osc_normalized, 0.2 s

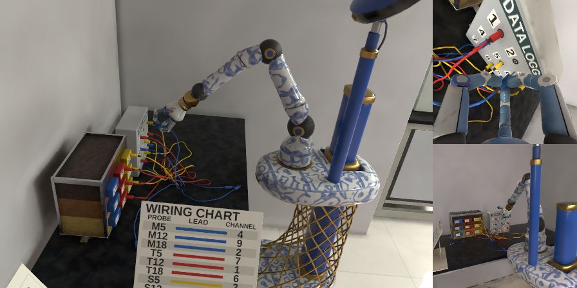R 647 -166 195, 69 -14 -71, 18 -92 36, 11, tips 0 -14 132, 11 6 131, -12 8 132. Base. Camera 677 1334 990, -17 -85 -50, -99 15 7

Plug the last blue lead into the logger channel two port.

[0.097, -0.022, -0.077, -0.003, -0.008, 0.000, 1.00, 0.000, 0.000, 0.000, 0.000, 0.000, 0.000, 0.002, -0.004, -0.006, 0.000, 0.000, 0.000]
